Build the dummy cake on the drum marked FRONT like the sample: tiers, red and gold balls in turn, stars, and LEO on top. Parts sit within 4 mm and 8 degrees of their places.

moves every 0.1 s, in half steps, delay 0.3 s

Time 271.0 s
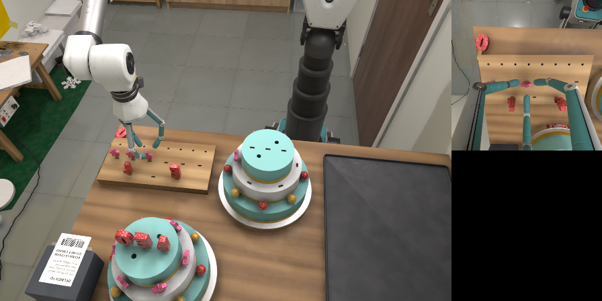C553 R434685395500600500579500439035t500476699i521512699m479512699e430588481

R504518500498500502500t500501500i498499500m502499500
Rt500503500i495497499m505497499
R502504502t500496502i505503502m495502502
hold
Rt500497501
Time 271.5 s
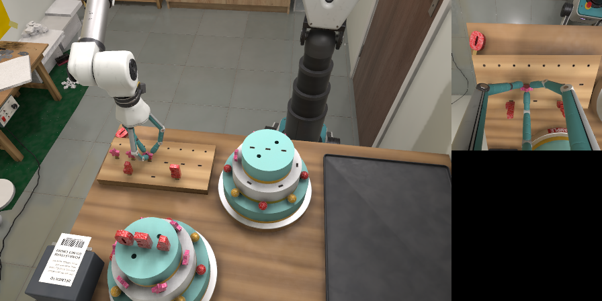C553 R434690395500600498579499439016t500484698i512507698m488507697e429590482

hold
hold
Rt500506500i496497500m504498500
hold
Rt500506500i496497500m504498500
Rt500506500i496498500m504498500
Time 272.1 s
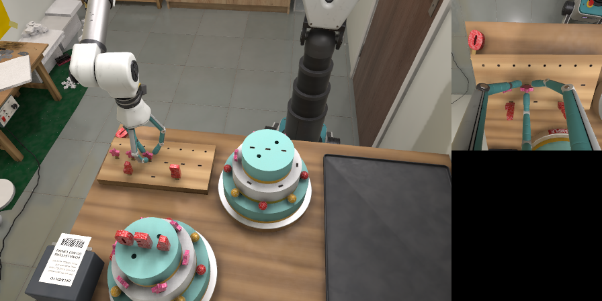C553 R434691395499600497579499439026t500480700i516510699m483509699e429590482

Rt500506500i496498500m504498500
Rt500506500i495498500m504498500
Rt500501500i495498500m499500500
Ri495498500m499500500
Ri495497499
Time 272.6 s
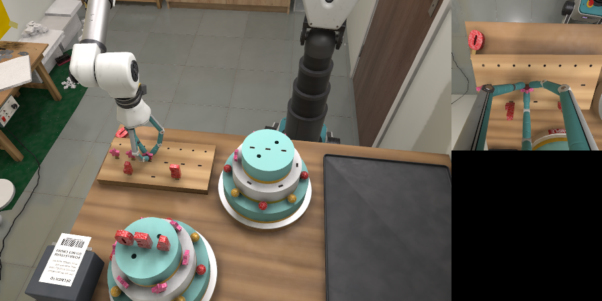C553 R434691395499600497579499439012t500489700i511506700m488507699e429590482

Rt500502499i498499499m502499499
Rt500506498i494497497m507496497
Rt500510496i490495495m513493495
R504490502t500510496i488494495m514493495
R504478502
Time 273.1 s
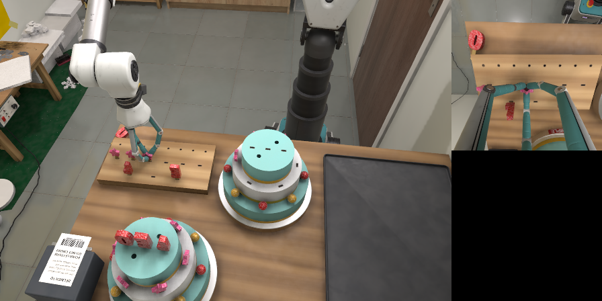C553 R434691395499600497579499439008t500491700i506503700m487507700e429590482

R504458502
R504438504
R516414500500496500500
R538392494502486504500
R570378485504470508500e510454482
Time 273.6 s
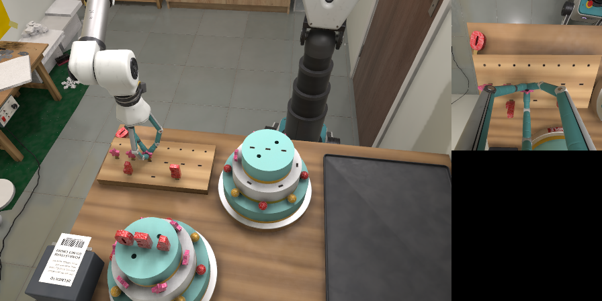C553 R434689395499600497579499439002t500495698i504503699m489506699e429589483

R600376477506456512500e518444460
R622382471506444514500e527436444
R636390469508440514500
R644398467510438514500
R650408465510438514500
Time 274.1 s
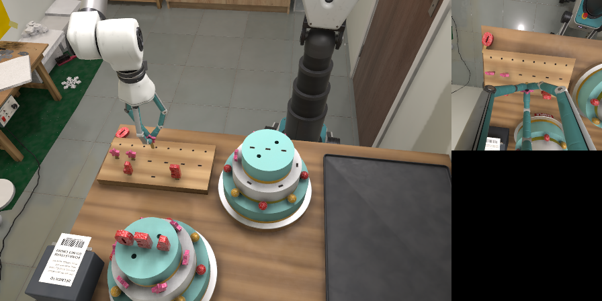C553 R443668393496600498587502450002t500495698i504502699m490506699e430582481

R656418463512438514500
R660426461512440514500e577444395
R664438461514440512500e591444391
R668450459514440512500
R672464459516440512500
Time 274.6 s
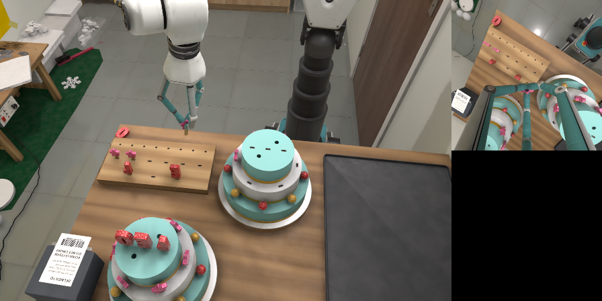C553 R468650387487599500598513488002t500495698i504503699m490506699e440569464

R674476460516440512500
R674492460518440512500
R674506460520440512500
R670524463520442510500
R662544465520444510500
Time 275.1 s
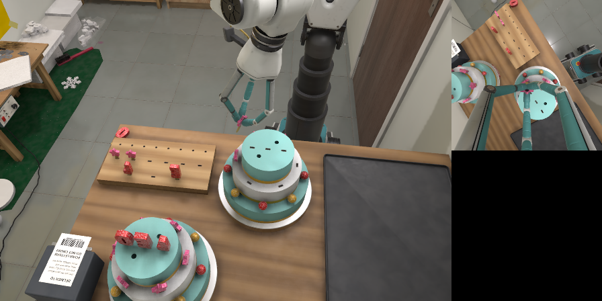C553 R505638377476597503591521535002t500495698i504503699m490506699e462559440

R634564471518452508500
R594582481514464506500
R548584490508476504500e550544468
R510576498
R492556502
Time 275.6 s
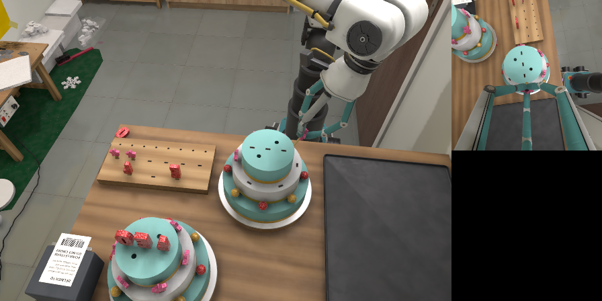C553 R537644370467594506567520571002t500495698i504503699m490506699e492562420

hold
hold
R500502502
hold
hold
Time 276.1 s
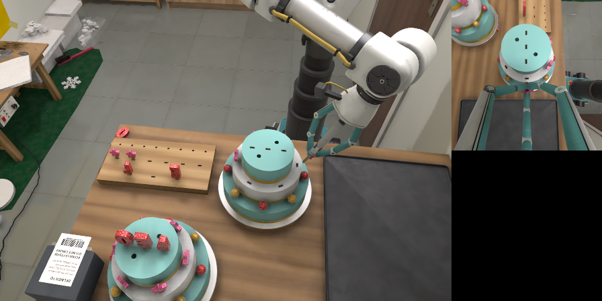C553 R542657368464593506559518579002t500495698i504503699m490506699e498569416

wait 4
R502498502
R496500502
R492502502
R488504504
R490504504
R494504504
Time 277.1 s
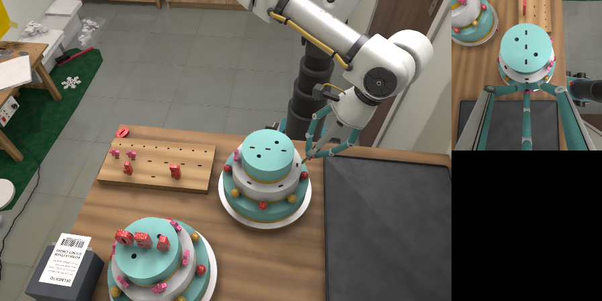C553 R541659368465593505559518578002t500495698i504503699m490506699e497569416

R500504502
R502506502
R502506502
R500504502
R500502502
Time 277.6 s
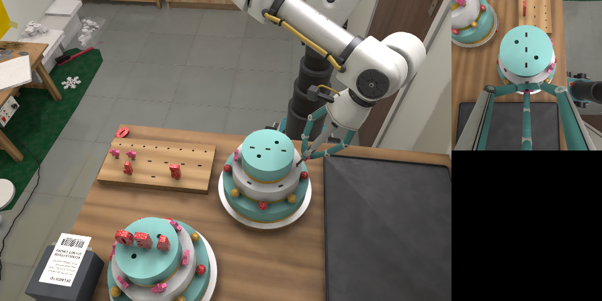C553 R539660368465593505559518578002t500495698i504503699m490506699e495570416

R500502502
R500502502
R500504502
R498502502
R496502502
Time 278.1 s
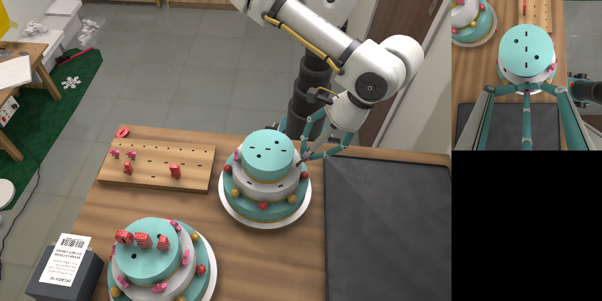C553 R539661368465593505559518578002t500495698i504503699m490506699e495570416

R494502504m511493496
R492502504
R492502504
R494504502
R496506502
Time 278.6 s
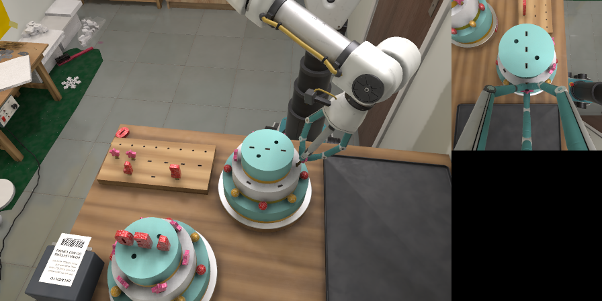C553 R538662369465593505559518578002t500495698i504503699m490506699e494571416

R496508502
R496508502
R498510502
R498512502
R500512502
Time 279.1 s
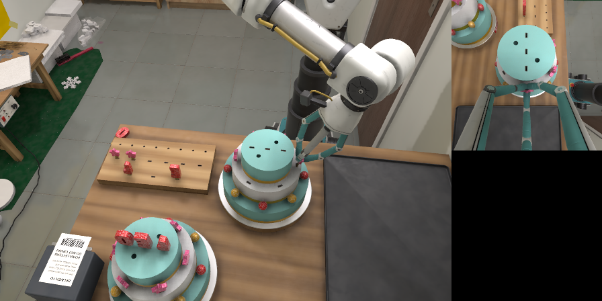C553 R536663369465593505559518578002t500495698i505502699m490506699e493571417

R502510502
hold
hold
hold
hold
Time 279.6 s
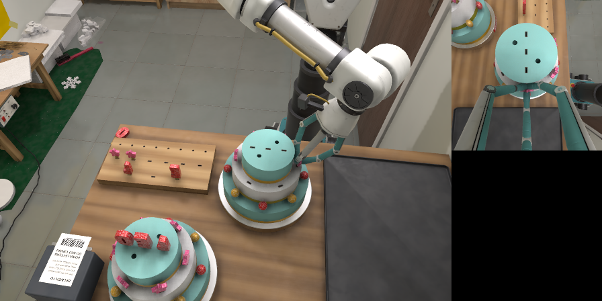C553 R535665369465593505559518578002t500495698i505502699m490506699e492573417

Rt500506498i492496496m509495497
R506498500t500496500i501501499m501500499
Rt500485501i512508501m492505501
R508498500t500482501i516510501m489507501
Rt500484501i516511501m489506501
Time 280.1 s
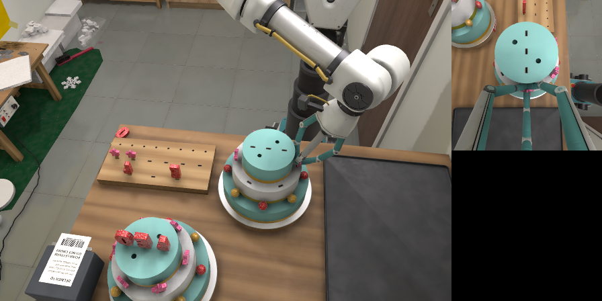C553 R535666369465593505559518578002t500494699i505502699m490506698e493573416

R508496502t500494500i508505500m495503500
Ri502501500
R508496500t500501500i499499500
Rt500501500
R508496500
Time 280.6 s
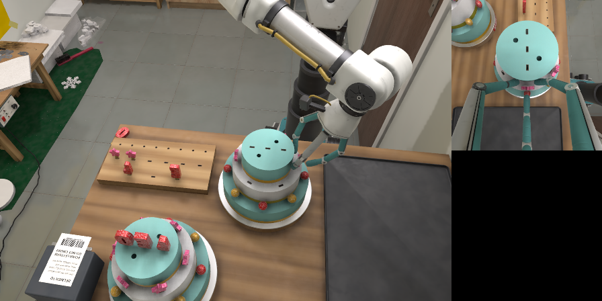C553 R536666369465593505559518578038t500474700i523513699m479512699e493573416

R508494502
R508492502
R508488500
R508480500
R516464500
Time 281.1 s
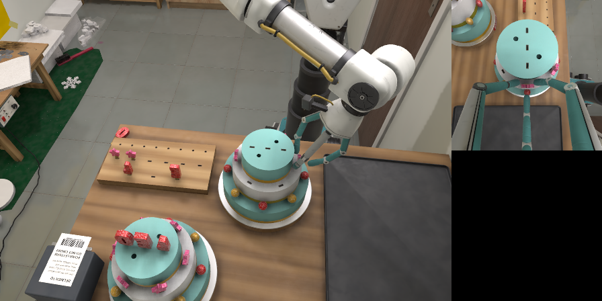C553 R537666369465593505559518578036t500475699i522512699m479512699e494573416

R522446500500502500500
R514430502498506500500
R492426506496512498500
R444434516490524496500
R398448527486536492500
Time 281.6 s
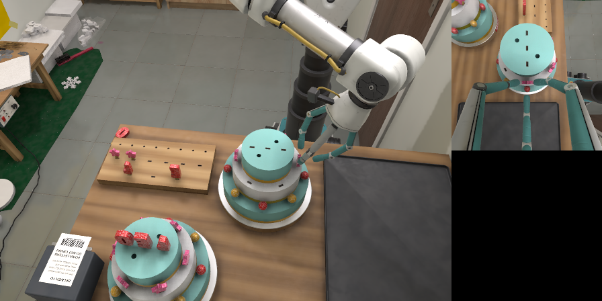C553 R539661368465593505559518578036t500475699i522512699m479512699e496571416

R360464535482548490500e363474575
R340478541482556490500
R332488543482560490500
R330496543482560488500
R330506542484560488500
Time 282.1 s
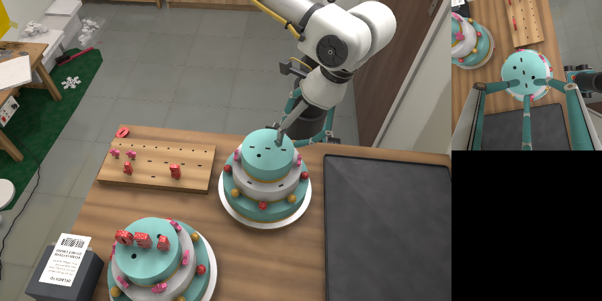C553 R523648372470595504576521562036t500475699i522512699m479512699e481563424

R332514543484560488500
R334520543486562490500e395530617
R334528543488562490500
R334536543490562490500
R336546543490560488500
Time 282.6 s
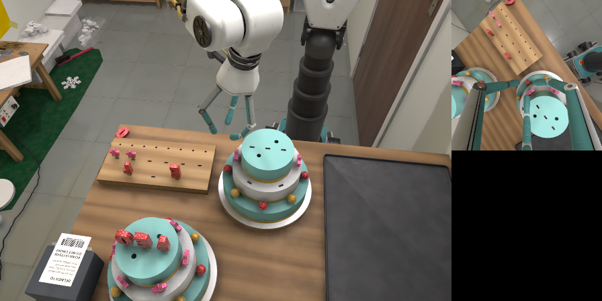C553 R489649380481598503596518521036t500475699i522512699m479512699e452565447

R338556543490560488500
R342562541492560488500e451554592
R346570541494562488500e463550576
R352578539494560488500
R364586535496554490500
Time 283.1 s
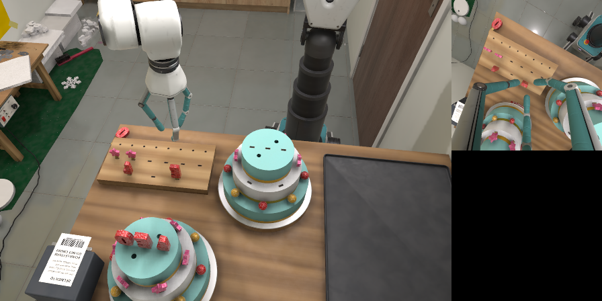C553 R458657388490599502598511482036t500475699i522512699m479512699e436575470

R384592531496542492500
R418586523498528496500
R450576514498516498500
R478550508
hold
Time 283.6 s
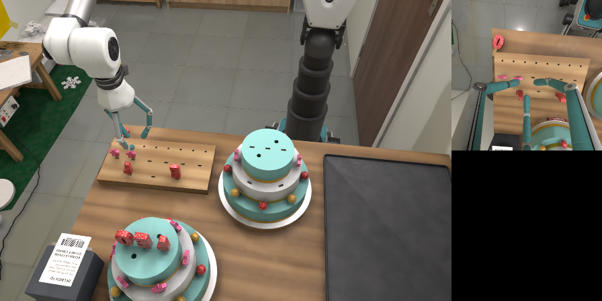C553 R427676395500600501582501443036t500475699i522512699m479512699e430585482

hold
hold
hold
hold
hold
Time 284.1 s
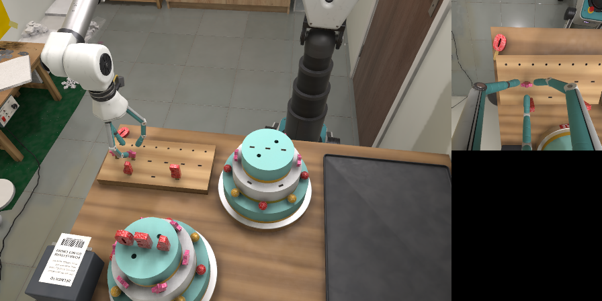C553 R422685397501600501579500439036t500475699i522512699m479512699e429589483

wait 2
R504506502498500502500t500505500i496498500m503498500
R504516504496502502500
R504526504494502502500i496498500m503498500
R502528504t500503499i496498499m503498499
R502524504t500507498i491495497m508495498
R502518502t500501500i499500500m501500500
Rt500498501i502501501m499501501
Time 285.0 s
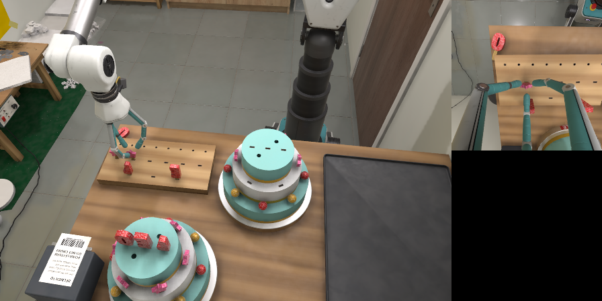C553 R422687397500600499579499438028t500480699i518510699m482511699e429590484

Ri505503502
hold
Rt500499500
hold
hold
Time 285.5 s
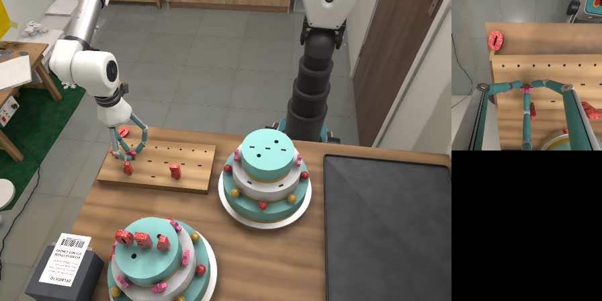C553 R422691397500600498579499438025t500481699i516509699m484510699e429591484

Rt500505500i496498500m503498500
hold
Rt500505500i496497500m503498500
Rt500505500i496497500m503498500
Rt500505500i496497500m503498500
Rt500505500i496498500m503498500
Rt500505500i495498500m499500500
Rt500499500i495498500
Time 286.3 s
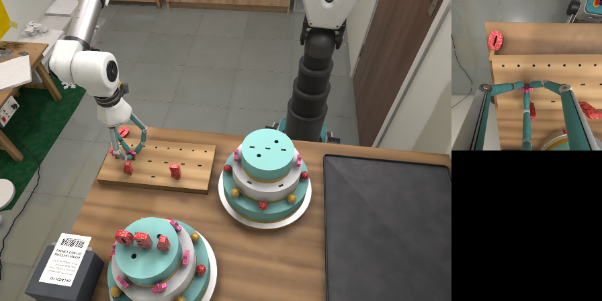C553 R422691397500600498579499438015t500487699i512507699m487507699e429591484

Rt500499500i495498500
Ri495497500
Rt500505499i496498498m505498499
Rt500509497i492495495m510495496
Rt500511496i489494494m513493495
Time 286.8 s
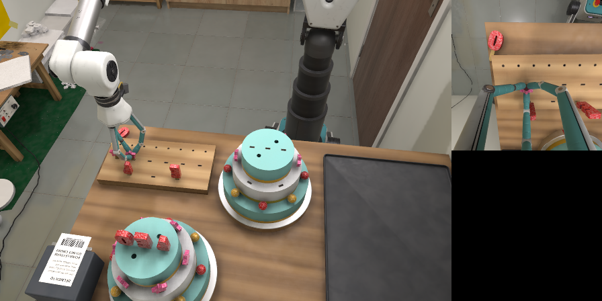C553 R422691397500600498579499438009t500491700i507504700m486507700e429591484

hold
R504490502
R504478502
R504460502
R504440502
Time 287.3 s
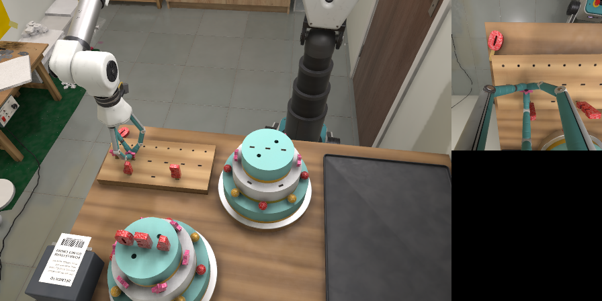C553 R422691397500600498579499438003t500494698i504502699m488506699e429591484

R512422496502498502500
R528410482504496502500e506468486
R552404460506492502500e516456452
R581406437510486504500
R605416419514482504500
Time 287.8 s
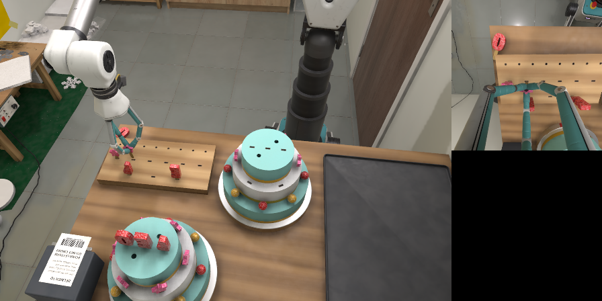C553 R422683397499600498579499438002t500494698i504502699m489506698e428589486

R619426409516480504500
R629438407516480504500
R635450407516480504500
R639460409516478504500
R643466413516478502500
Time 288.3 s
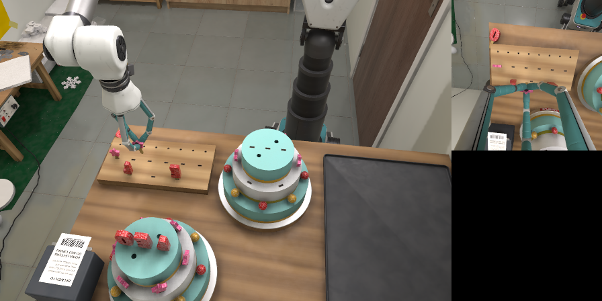C553 R438666385497600505584505446002t500494698i504502699m489506698e435580470

R649472417514478502500
R651478425514480502500e613496383
R655480429514480502500
R657480435516480502500
R659480441516480500500
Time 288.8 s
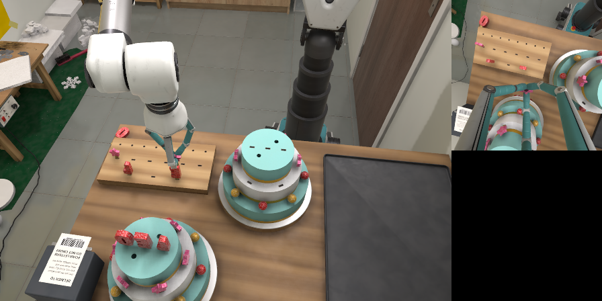C553 R465657366493599516591512461002t500494698i504502699m489506698e452576442

R660480445516480500500
R660480449516480500500
R662484455516480500500
R648494465512484500500
R624510483508488498500
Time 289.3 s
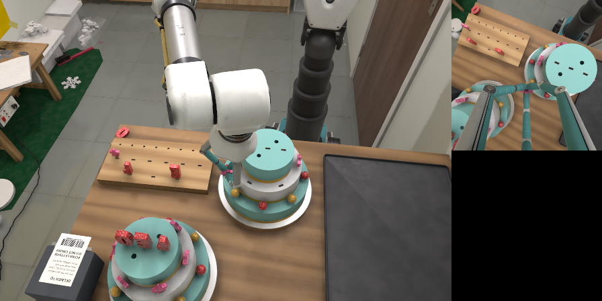C553 R496653353490596526596517476002t500494698i504502699m489506698e480577421

R586526499504492498500
R544538512
R516536516
R502524514500500500500
hold
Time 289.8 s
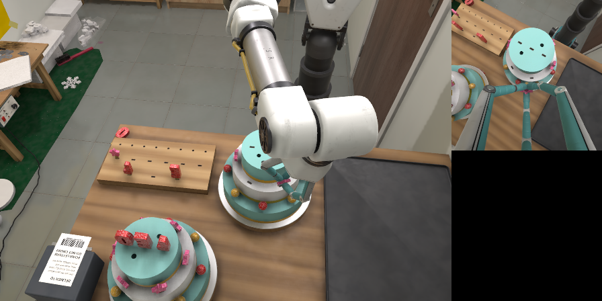C553 R523653347487594533598518487002t500494698i504502699m489506698e510584410

hold
R504498504
hold
hold
hold
hold
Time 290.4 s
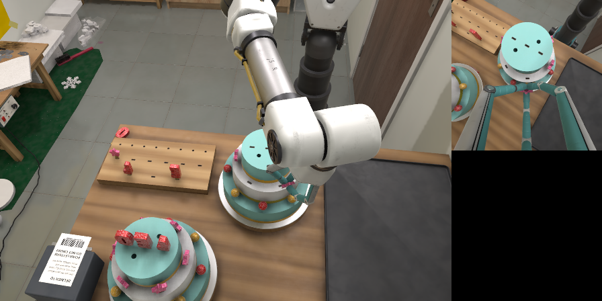C553 R526658348487593533598518488002t500494698i504502699m489506698e508586410

hold
hold
hold
R502498504
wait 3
R502498506
R500500510
R500500514500498500500
R500502516
R500502516500496500500
R500502514
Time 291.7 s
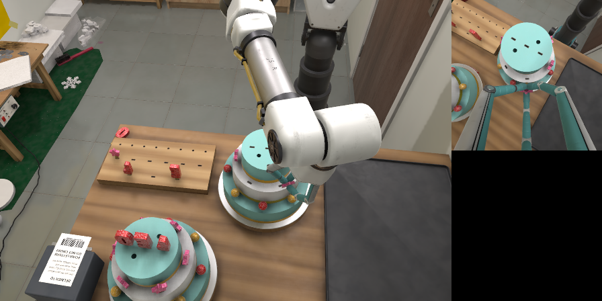C553 R526659349487593533598518488002t500494698i504502699m489506698e507586410

R500502512500496500500
R500502508
R502504506
R502504504500498500500
R504504504
